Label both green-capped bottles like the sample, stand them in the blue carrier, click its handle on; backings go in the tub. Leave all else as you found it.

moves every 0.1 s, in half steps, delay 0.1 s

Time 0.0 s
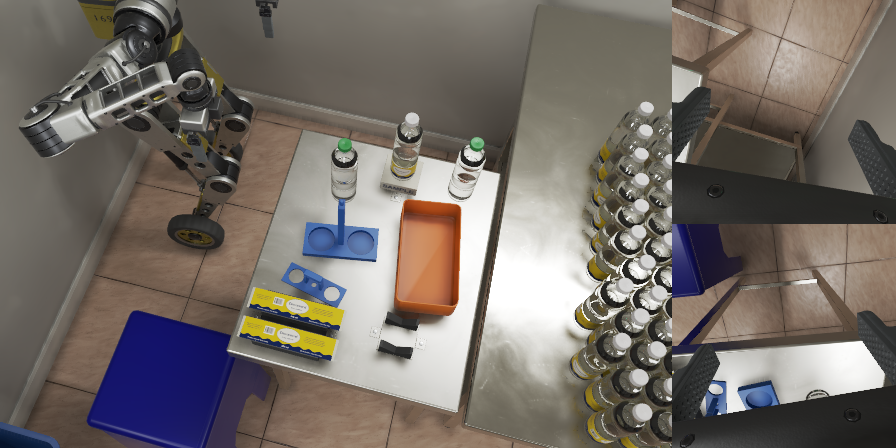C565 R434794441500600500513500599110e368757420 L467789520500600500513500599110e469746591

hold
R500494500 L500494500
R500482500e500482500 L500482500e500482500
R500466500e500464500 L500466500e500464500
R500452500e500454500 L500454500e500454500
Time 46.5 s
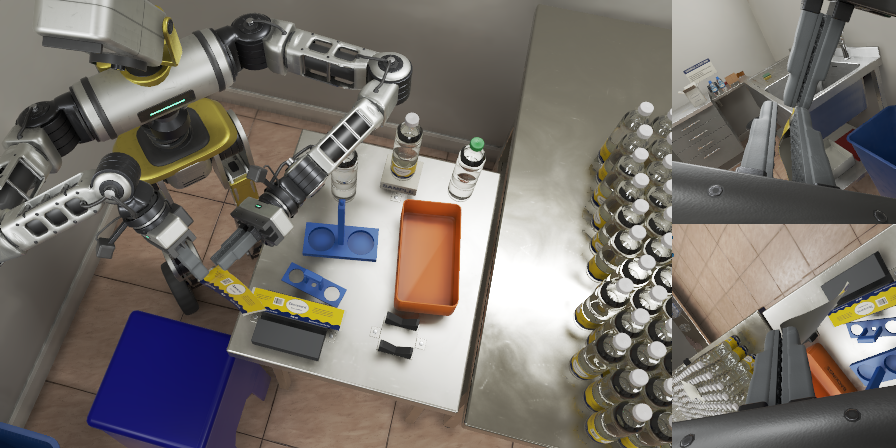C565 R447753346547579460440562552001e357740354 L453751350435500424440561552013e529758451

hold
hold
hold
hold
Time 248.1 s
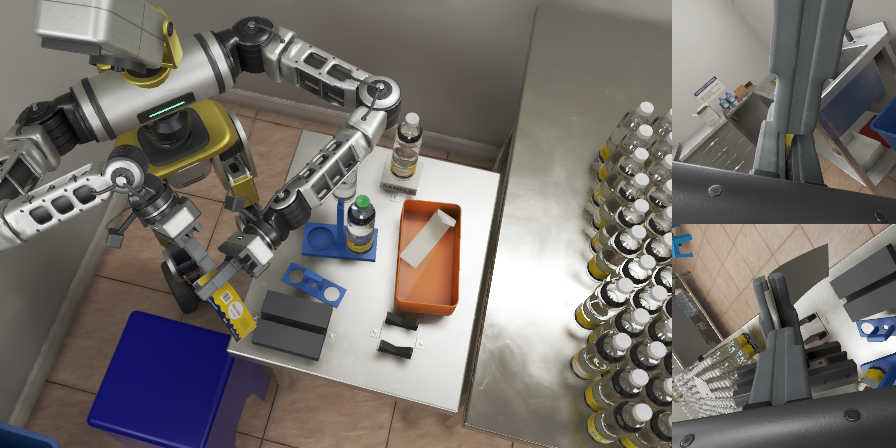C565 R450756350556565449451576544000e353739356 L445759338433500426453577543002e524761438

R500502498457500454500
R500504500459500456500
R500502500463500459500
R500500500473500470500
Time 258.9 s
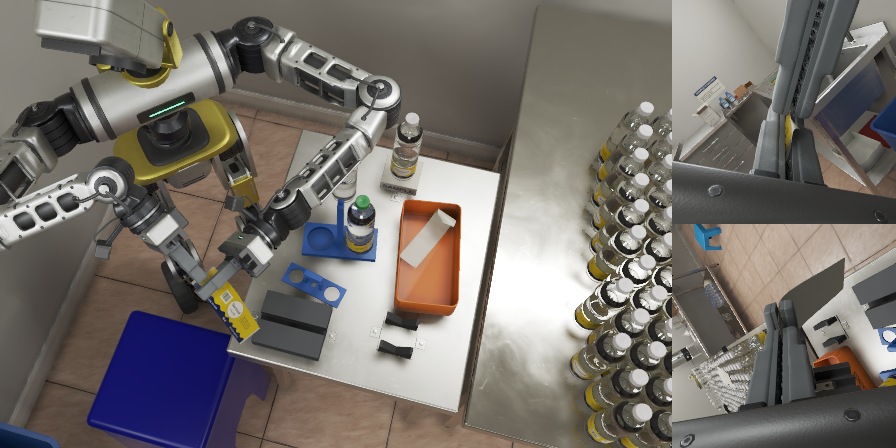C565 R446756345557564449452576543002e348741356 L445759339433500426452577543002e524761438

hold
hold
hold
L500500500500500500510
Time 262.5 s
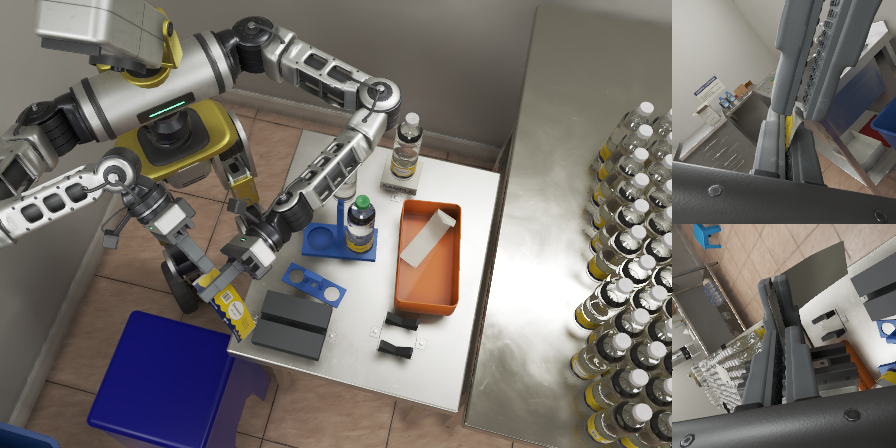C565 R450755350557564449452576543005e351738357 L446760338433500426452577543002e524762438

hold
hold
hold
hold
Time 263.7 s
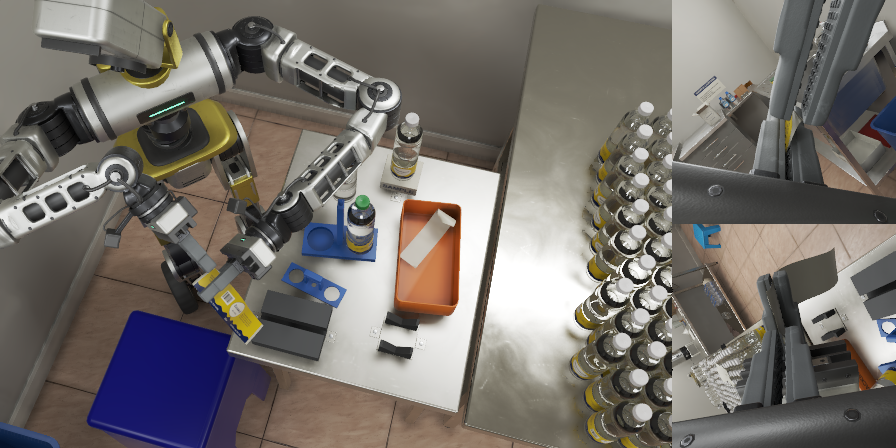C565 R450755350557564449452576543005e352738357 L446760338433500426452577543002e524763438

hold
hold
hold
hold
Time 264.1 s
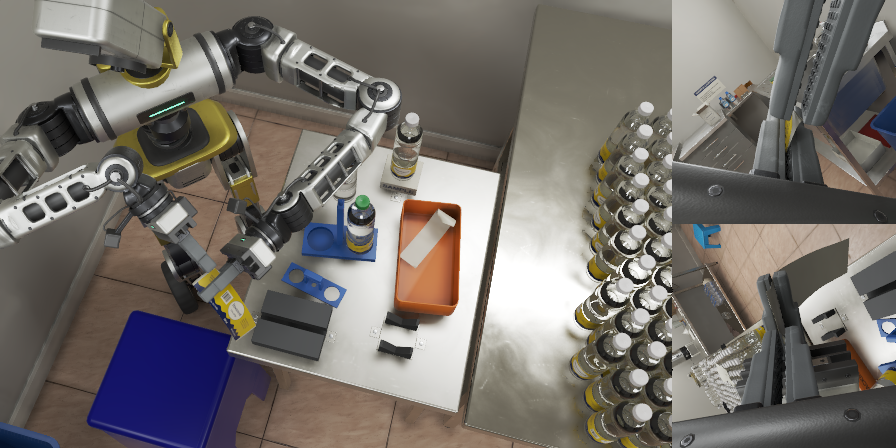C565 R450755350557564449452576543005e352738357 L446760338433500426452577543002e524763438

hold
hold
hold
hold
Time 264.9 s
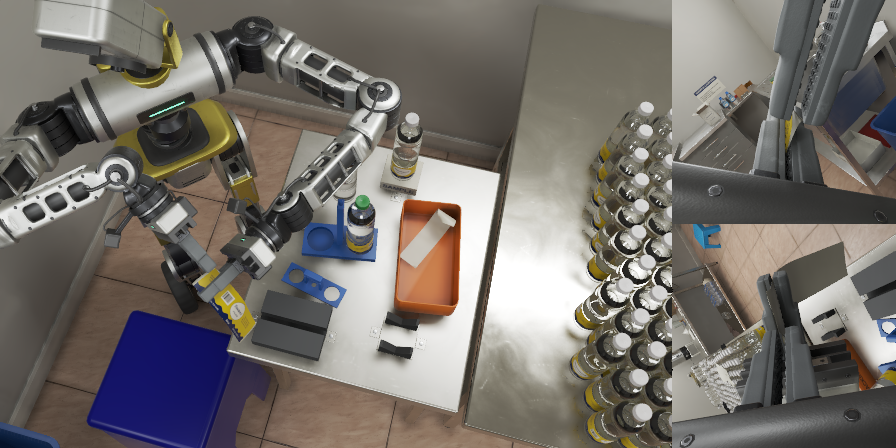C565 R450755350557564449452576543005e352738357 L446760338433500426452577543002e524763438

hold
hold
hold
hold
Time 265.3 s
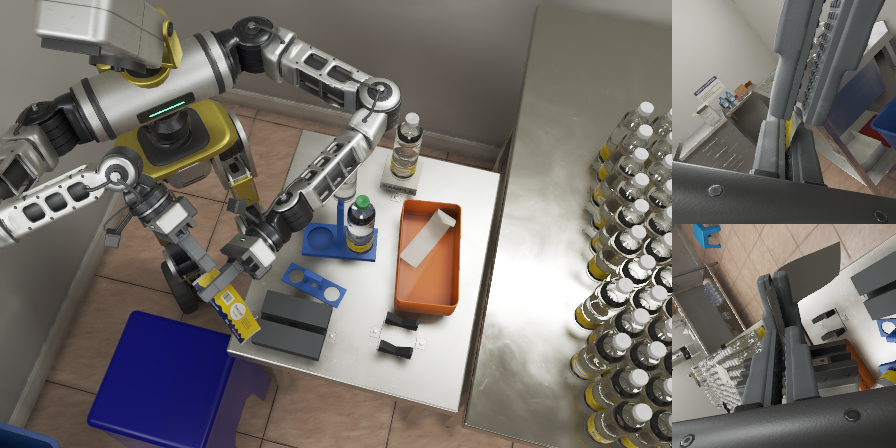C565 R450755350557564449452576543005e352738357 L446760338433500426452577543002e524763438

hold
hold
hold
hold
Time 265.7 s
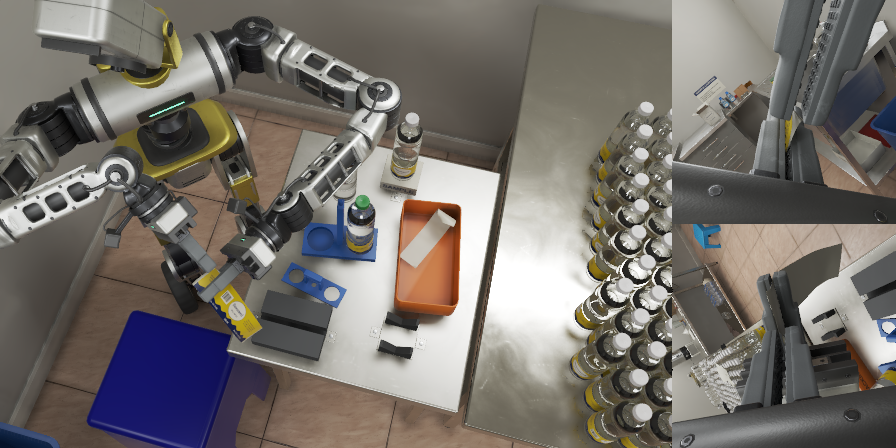C565 R450755350557564449452576543005e352738357 L446760338433500426452577543002e524763438

hold
hold
hold
hold
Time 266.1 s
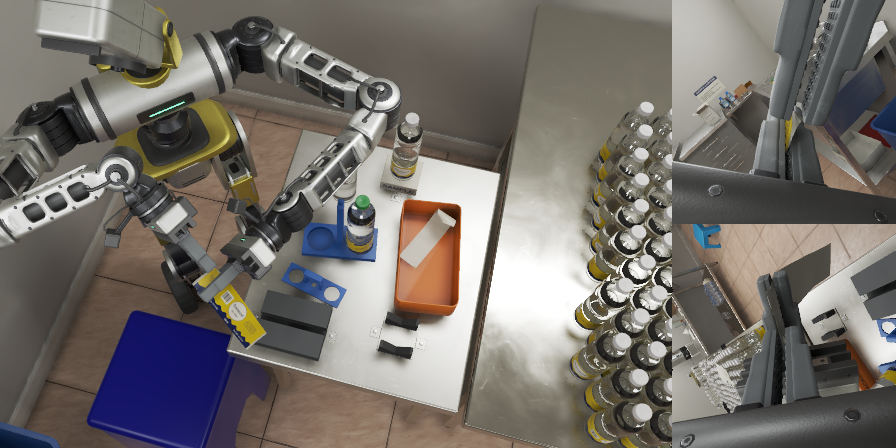C565 R450755350557564449452576543005e352738357 L446760338433500426452577543002e524763438

hold
hold
hold
hold
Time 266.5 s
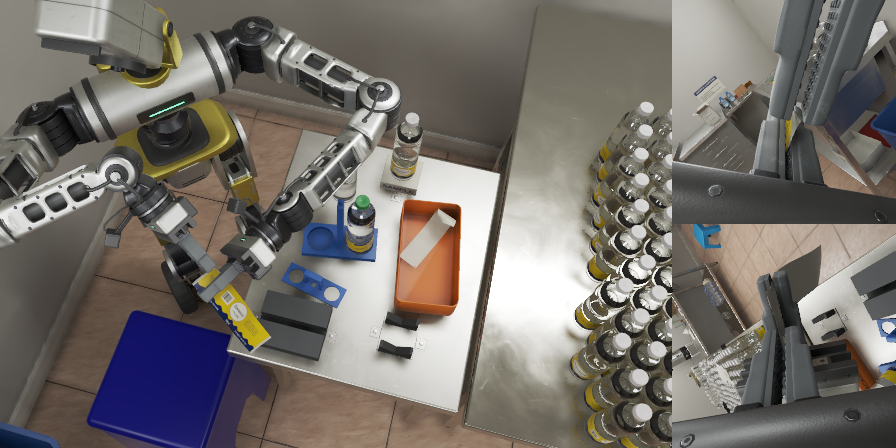C565 R450755350557564449452576543005e352738357 L446760338433500426452577543002e524763438

hold
hold
hold
hold
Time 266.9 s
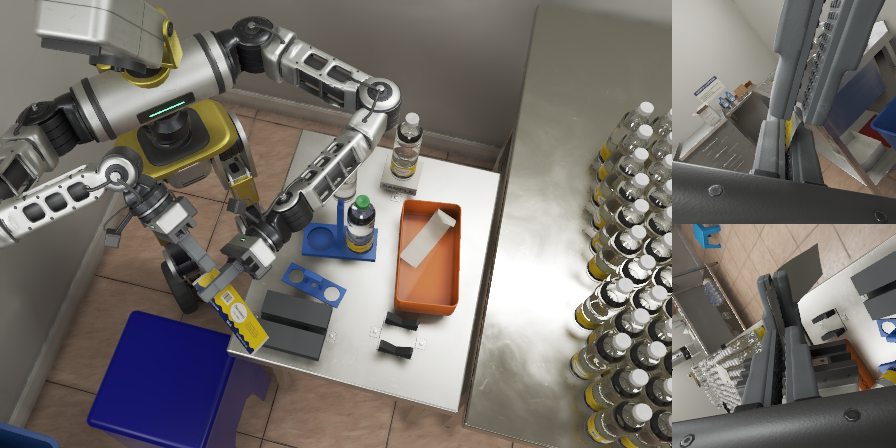C565 R450755350557564449452576543005e352738357 L446760338433500426452577543002e524763438

R500502500
R502502498
R501504496
hold
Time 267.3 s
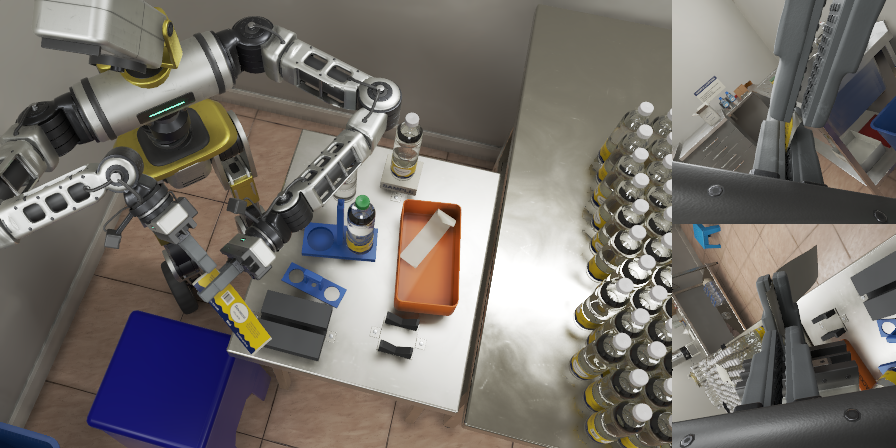C565 R450756349557565449452576543005e352738356 L446760338433500426452577543002e524763438

hold
hold
hold
hold
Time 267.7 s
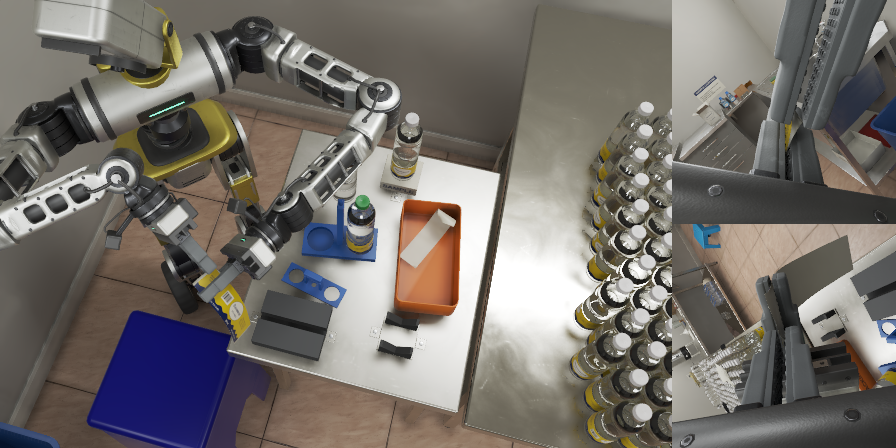C565 R450756349557565449452576543005e352738356 L446760338433500426452577543002e524763438

R500500498500500500506
hold
hold
hold
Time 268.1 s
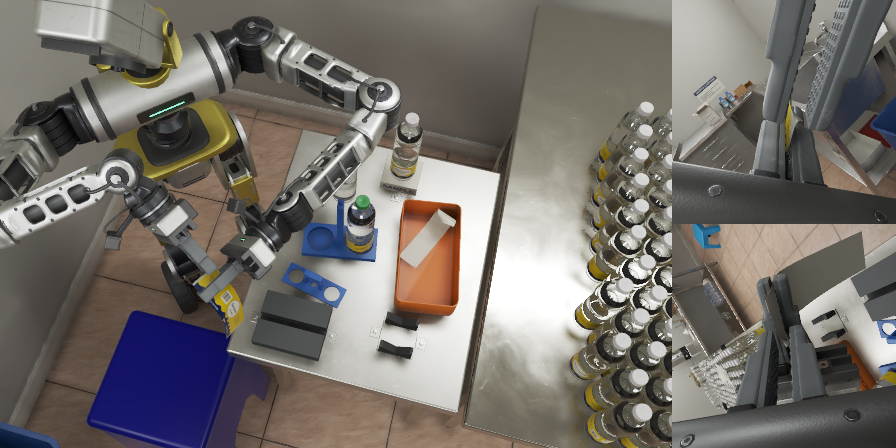C565 R450756349557565449452576543011e352739356 L446760338433500426452577543002e524762438

R502502500
R502502498
R502502498
R502502498
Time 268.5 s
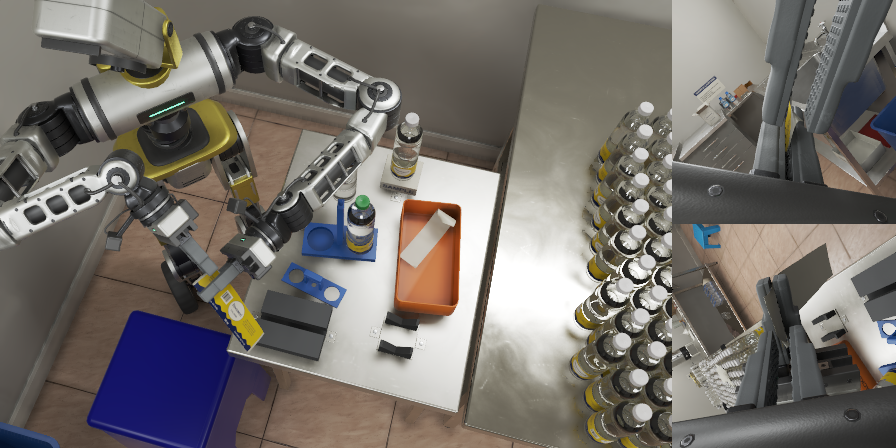C565 R450756349557565449452576543011e352739356 L446760338433500426452577543002e524762438

R502502498
hold
hold
hold
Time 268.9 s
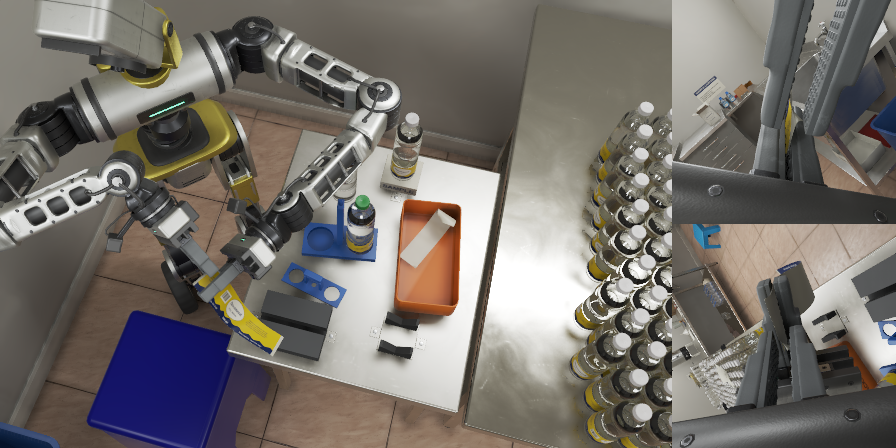C565 R450757348557564449452576543011e352739356 L446760338433500426452577543002e524762438

hold
hold
hold
hold
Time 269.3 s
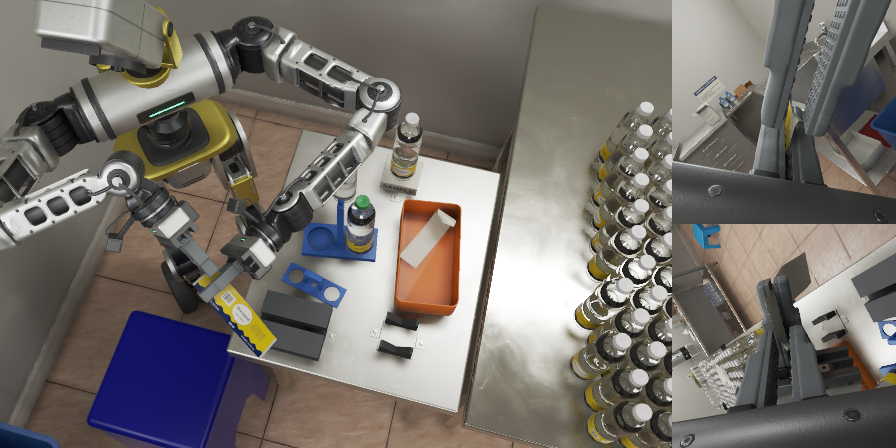C565 R450757348557565449452576543011e352739356 L446760338433500426452577543002e524763438

hold
hold
hold
hold
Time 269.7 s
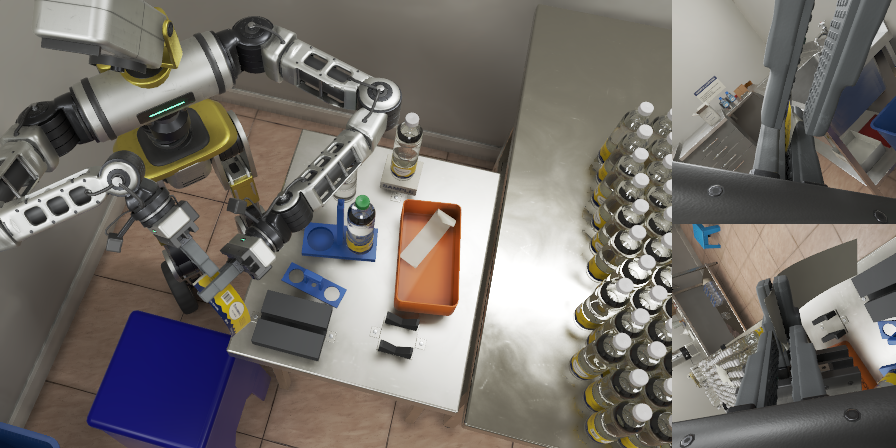C565 R450757348557565449452576543011e352739356 L446760338433500426452577543002e524763438

hold
hold
hold
hold
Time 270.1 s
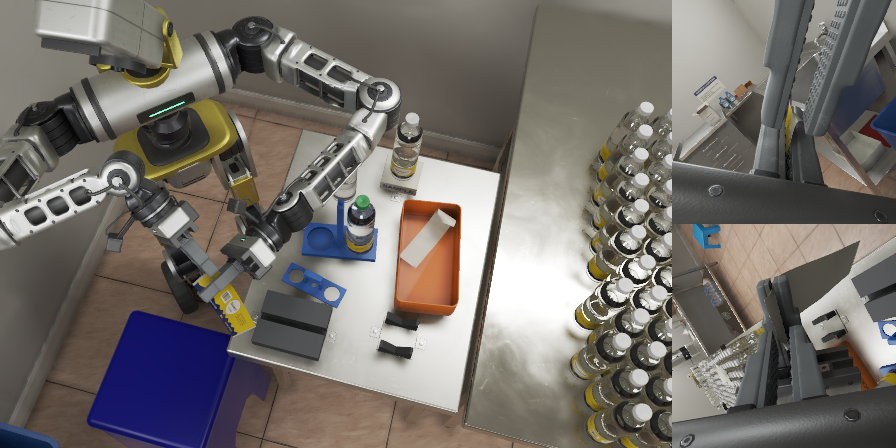C565 R450757348557565449452576543011e352739356 L446760338433500426452577543002e524763438

hold
hold
hold
hold
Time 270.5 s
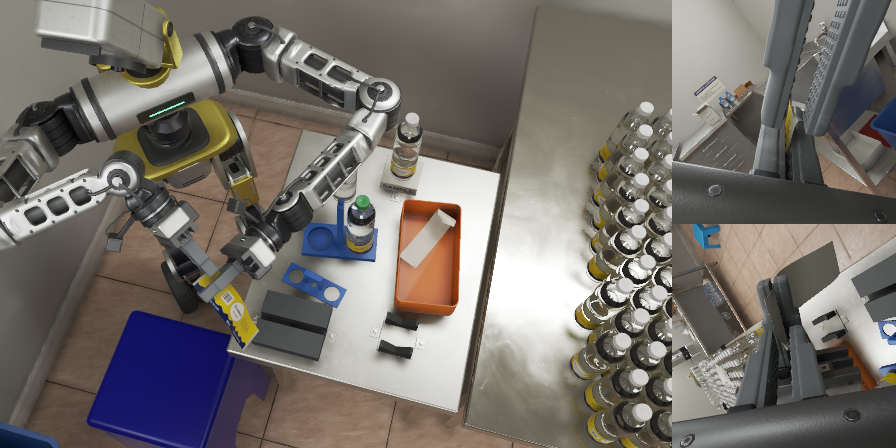C565 R450757348557565449452576543011e352739356 L446760338433500426452577543002e524763438

hold
hold
hold
hold
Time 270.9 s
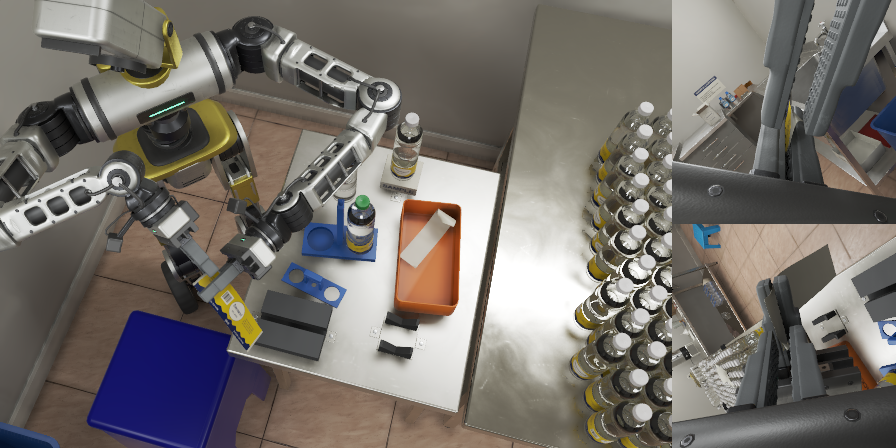C565 R450757348557565449452576543011e352739356 L446760338433500426452577543002e524763438

hold
hold
hold
hold
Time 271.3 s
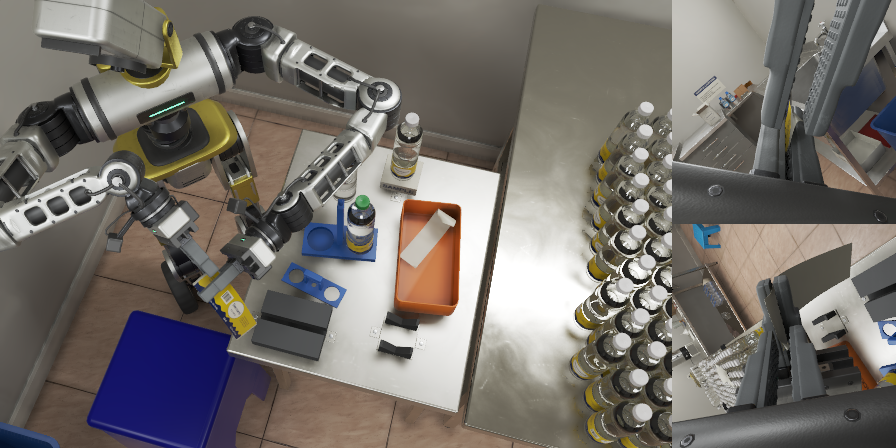C565 R450757348557565449452576543011e352739356 L446760338433500426452577543002e524763438

hold
hold
hold
hold
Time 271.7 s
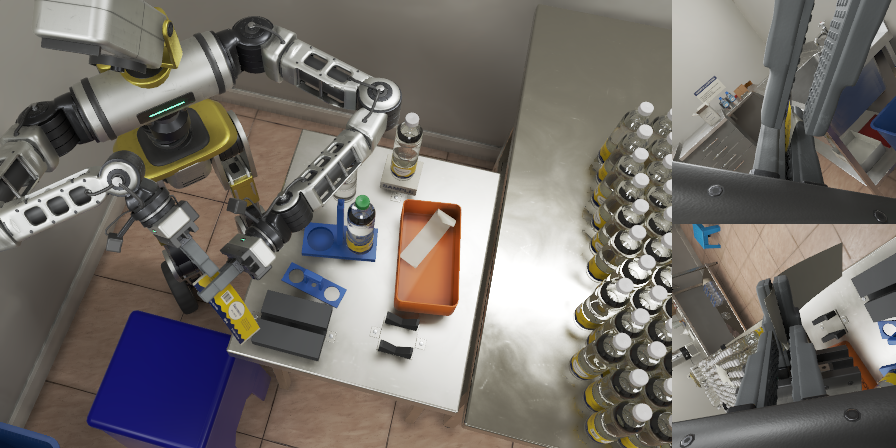C565 R450757348557565449452576543011e352739356 L446760338433500426452577543002e524763438

hold
hold
hold
hold
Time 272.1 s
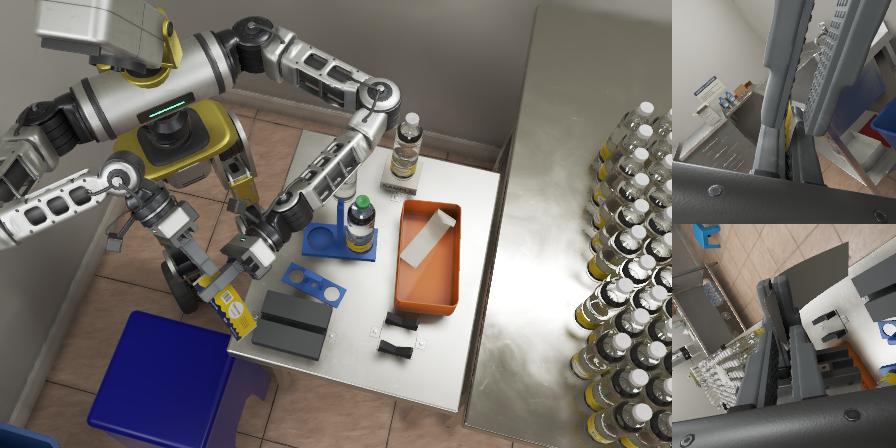C565 R450757348557565449452576543011e352739356 L446760338433500426452577543002e524763438

hold
hold
hold
hold
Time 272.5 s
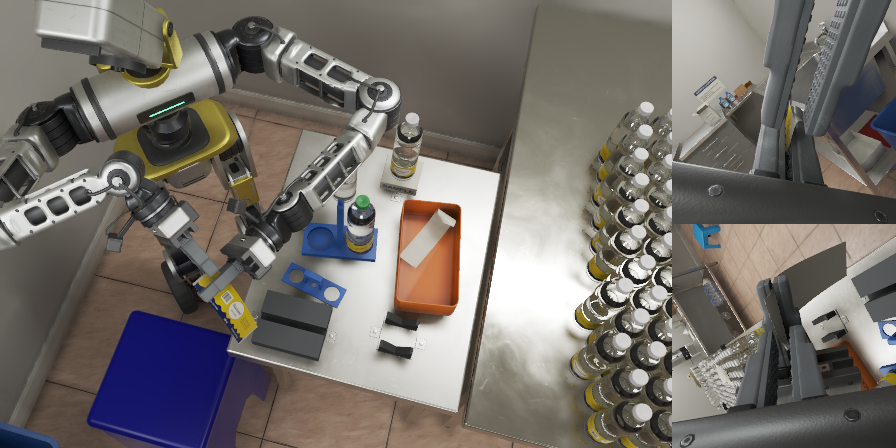C565 R450757348557565449452576543011e352739356 L446760338433500426452577543002e524763438

hold
hold
hold
hold
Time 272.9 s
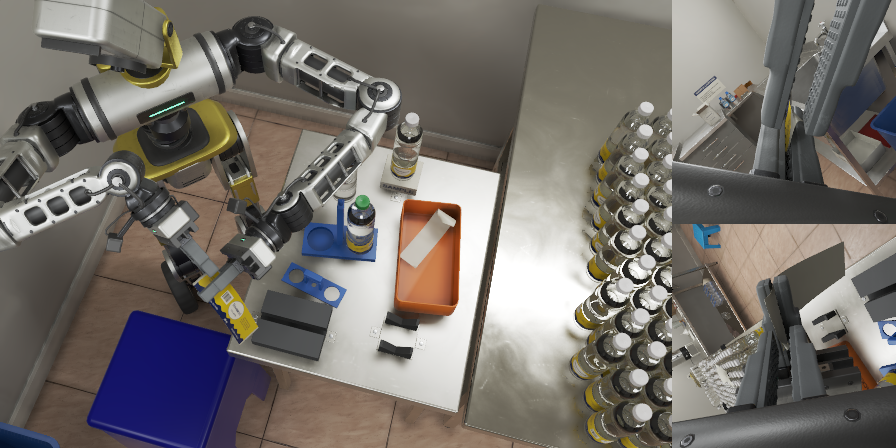C565 R450757348557565449452576543011e352739356 L446760338433500426452577543002e524763438

hold
R500500500500500500503
R500498502500500500496
R501498504
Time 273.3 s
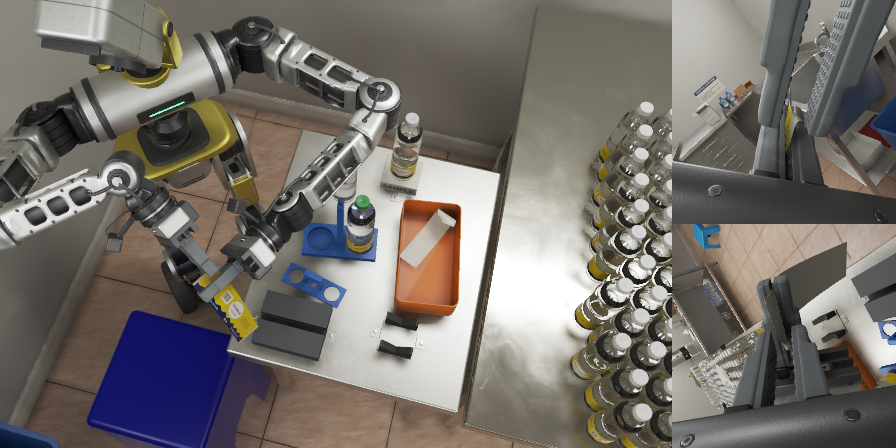C565 R450757348557565449452576543006e352739356 L446760338433500426452577543002e524763438

R501498504
R501496504500500500497
R499496504 L500500498
R499496504500500500505
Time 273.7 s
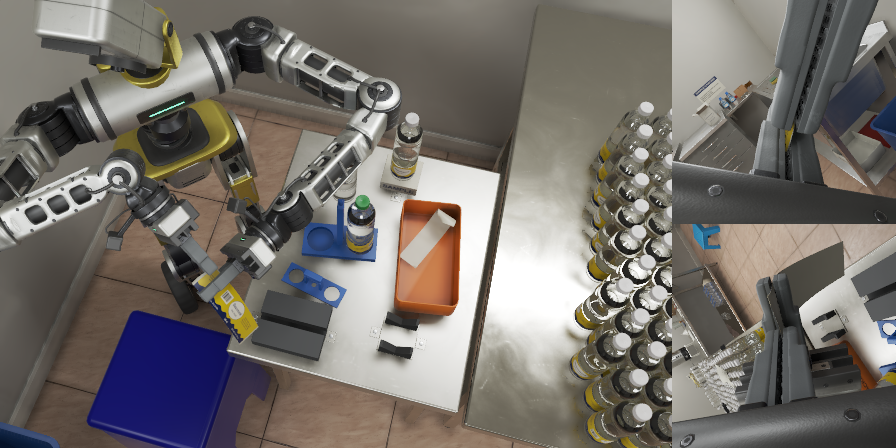C565 R450756349557565449452576543002e352738356 L446759338433500426453577543002e524762438

R499496504
hold
hold
R500500500500500500495
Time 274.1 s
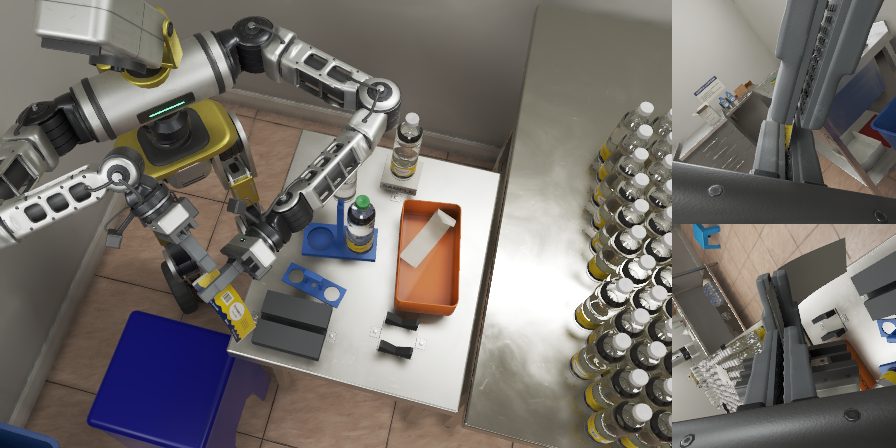C565 R450756349557565449452576543003e352738356 L446760338433500426452577543002e524763438

hold
hold
hold
hold
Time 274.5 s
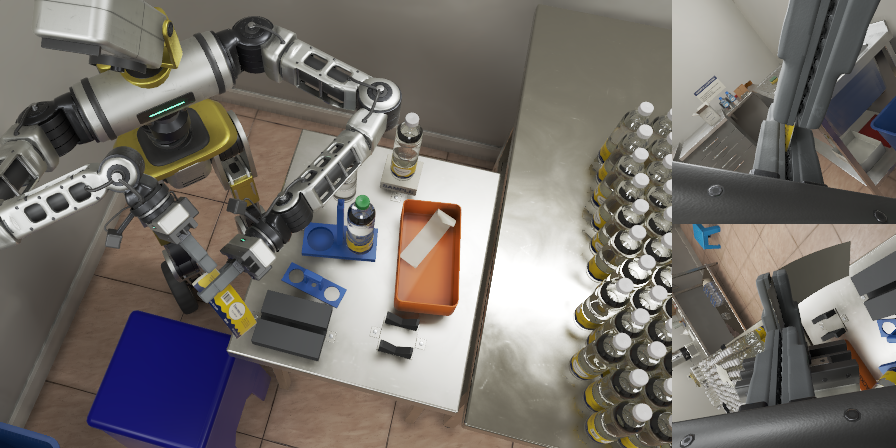C565 R450756349557565449452576543001e352738356 L446759338433500426452577543002e524763438

hold
hold
hold
hold
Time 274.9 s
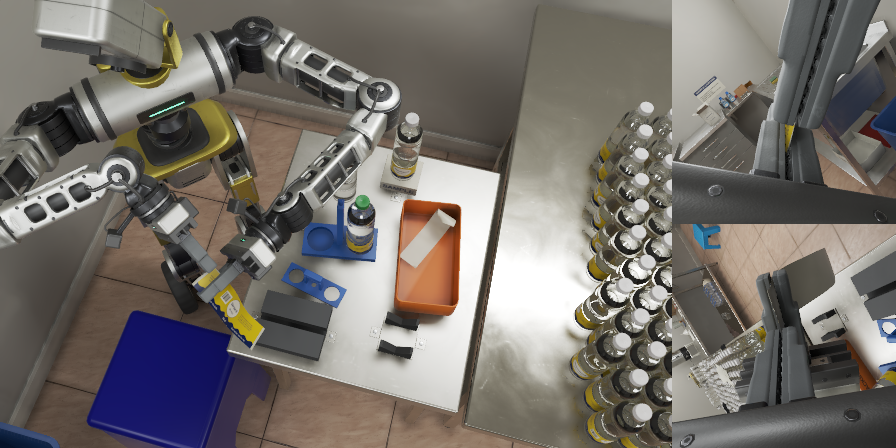C565 R450756349557565449452576543001e352738356 L446759338433500426452577543002e524763438

hold
hold
hold
hold
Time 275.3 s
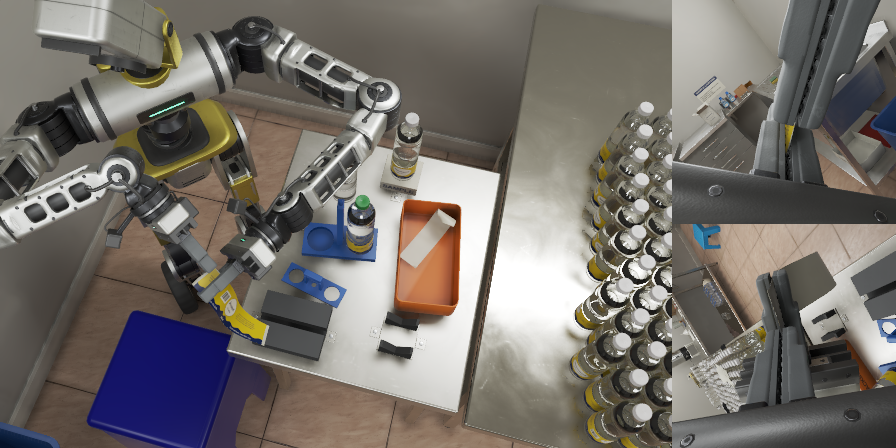C565 R450756349557565449452576543001e352738356 L446760338433500426452577543002e524763438

hold
hold
hold
hold
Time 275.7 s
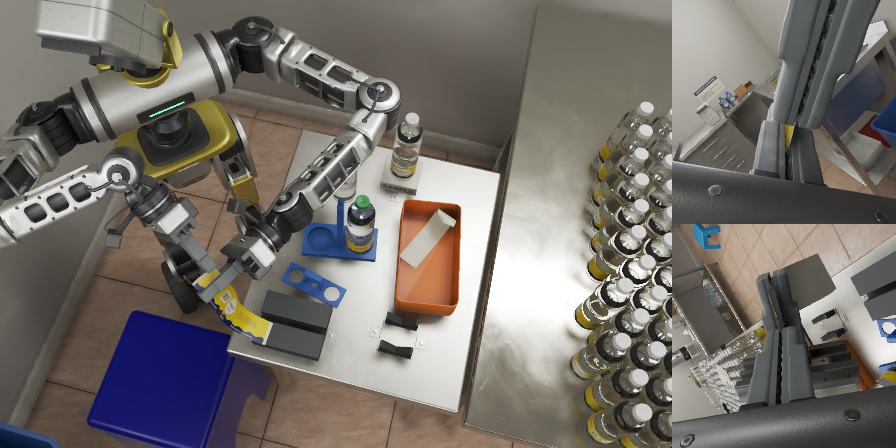C565 R450756349557565449452576543001e352738356 L446760338433500426452577543002e524763438

hold
hold
hold
hold
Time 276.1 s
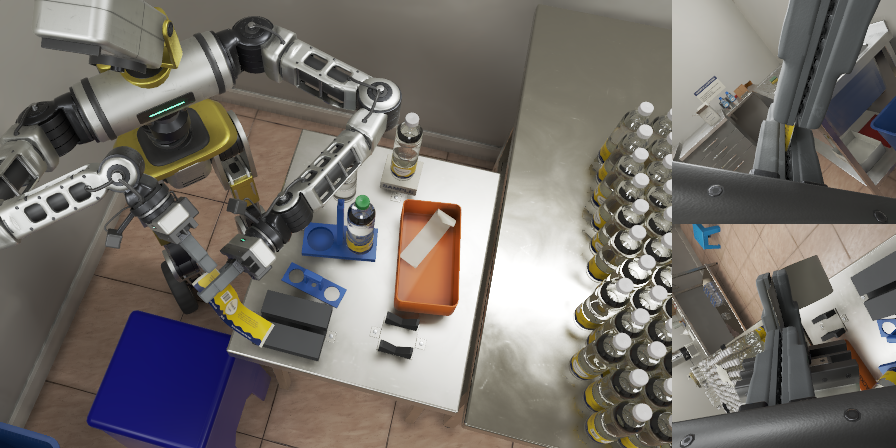C565 R450756349557565449452576543001e352738356 L446759338433500426452577543002e524763438

hold
hold
hold
hold
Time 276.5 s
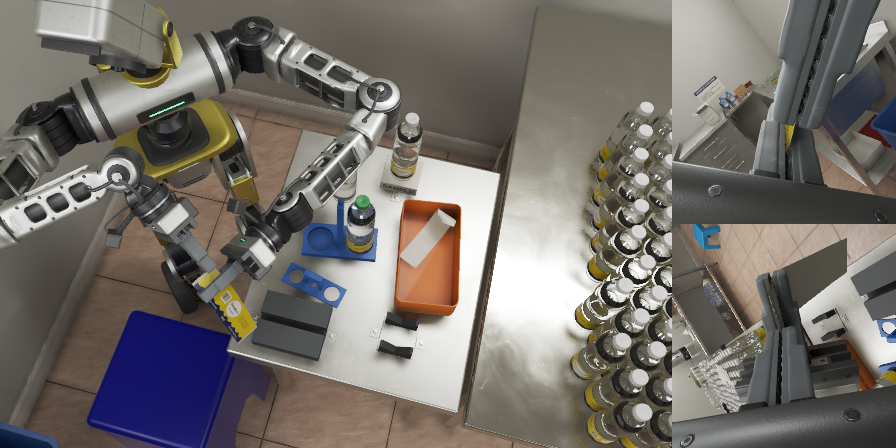C565 R450756349557565449452576543001e352738356 L446759338433500426452577543002e524763438

hold
hold
hold
hold
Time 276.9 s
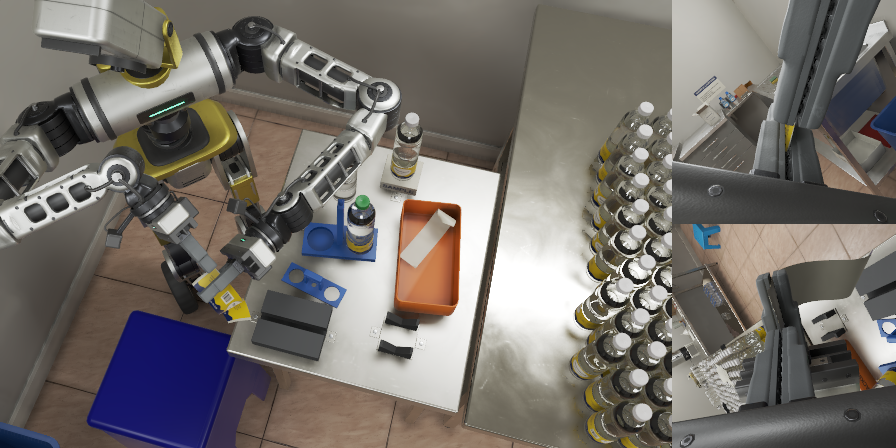C565 R450756349557565449452576543001e352738356 L446760338433500426452577543002e524763438

hold
hold
hold
hold
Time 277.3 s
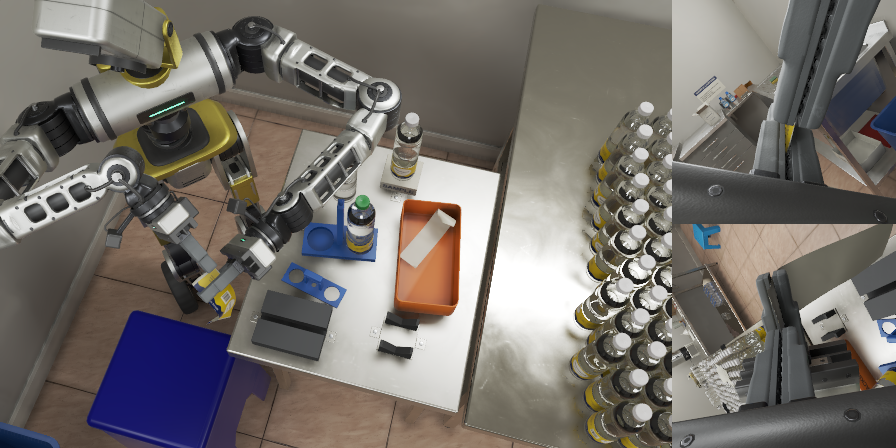C565 R450756349557565449452576543001e352738356 L446760338433500426452577543002e524763438

hold
hold
hold
hold
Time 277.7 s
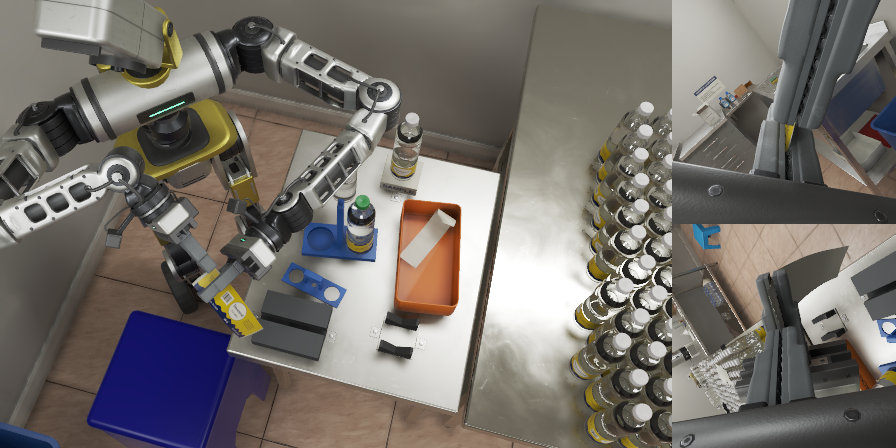C565 R450756349557565449452576543001e352738356 L446759338433500426452577543002e524763438

hold
hold
hold
hold
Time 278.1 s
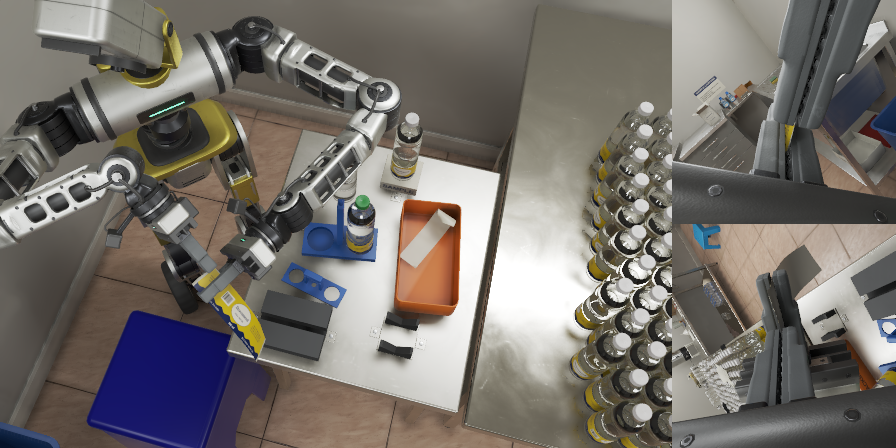C565 R450756349557565449452576543001e352738356 L446759338433500426452577543002e524763438

hold
hold
hold
hold
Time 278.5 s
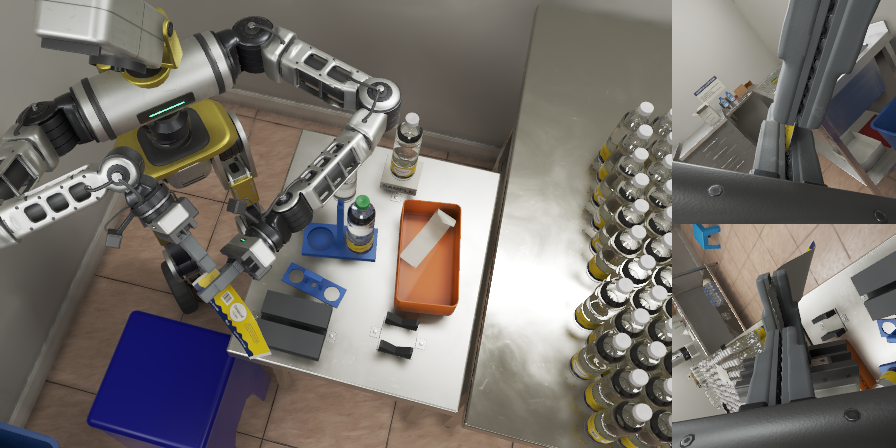C565 R450756349557565449452576543001e352738356 L446759338433500426452577543002e524763438

hold
hold
R500500500486490500500
R500500500474482500500
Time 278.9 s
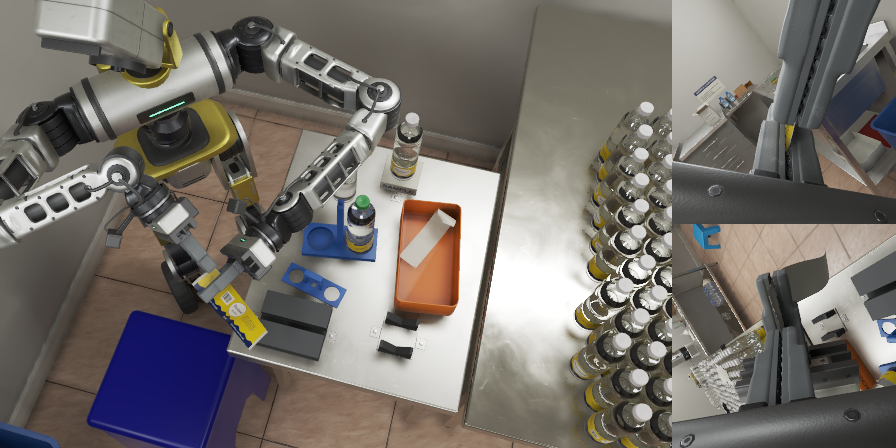C565 R450756349558563448451578539001e351739356 L446759338433500426452577543002e524763438

R498502500470480501500
R498502500469480499500
R500502500469478499500
R500500500469478499500
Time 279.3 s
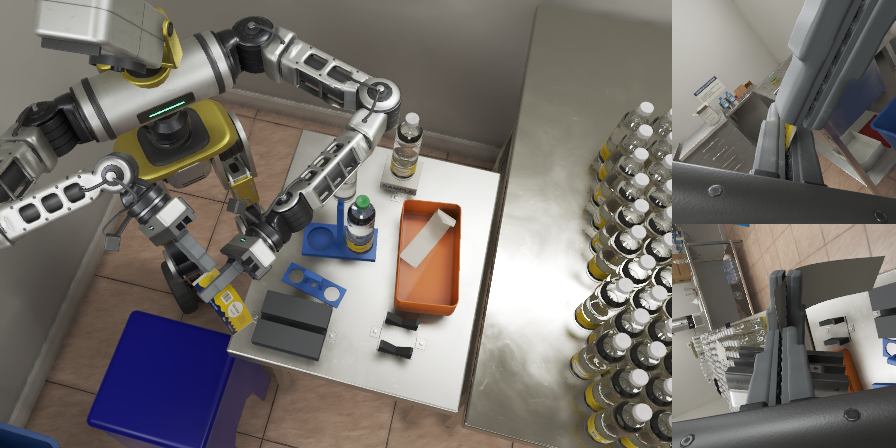C565 R450756350566551445448584516001e348741356 L446759338433500426452577543002e524763438

R500500500469478499500
R500500498469478499500
R500500498471478498500
R500500498471478498500
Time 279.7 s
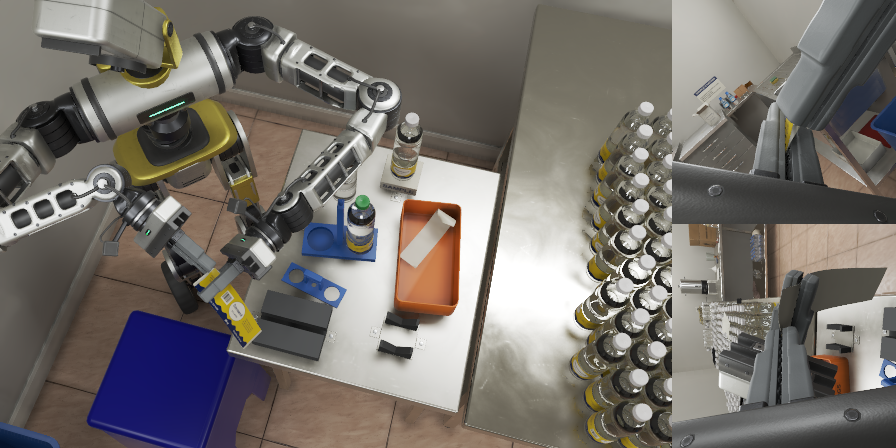C565 R450756349575538446448585488001e341745356 L446759338433500426452577543002e524763438

R500500500471476498500
R500500500471476496500
R500500500473476496500
R500500500473474496500
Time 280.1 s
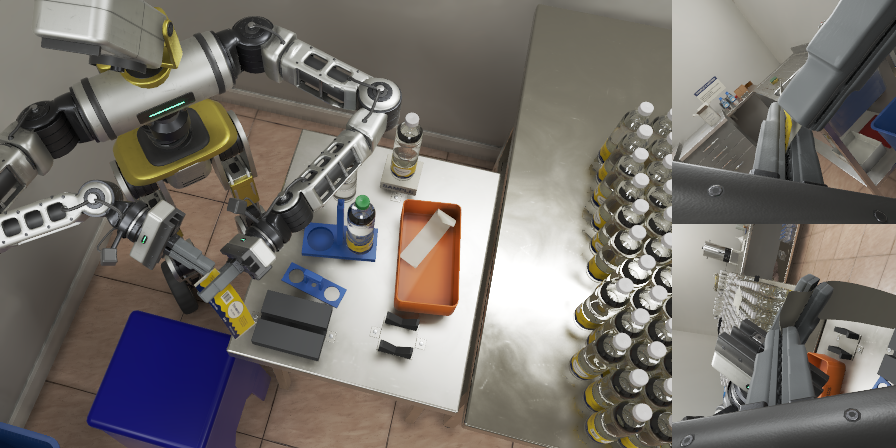C565 R450756349586525455455579459001e333752358 L446759338433500426452577543002e524763438

R500500500473474496500
R500500498471474496500
R500498498473474496500
R502498500473474494500
